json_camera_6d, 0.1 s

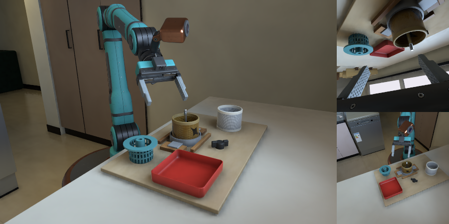R -4 -39 679, 32 83 -46, 91 -14 38, 97. Camera 321, -2 -95 -32
{"arm": {"position": [-0.004, -0.039, 0.679], "rotation": [-0.253, 0.545, 0.799, 0.912, -0.141, 0.384], "gripper": 0.097}}

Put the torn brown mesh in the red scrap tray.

{"arm": {"position": [0.023, -0.033, 0.710], "rotation": [-0.274, 0.551, 0.788, 0.890, -0.165, 0.425], "gripper": 0.097}}
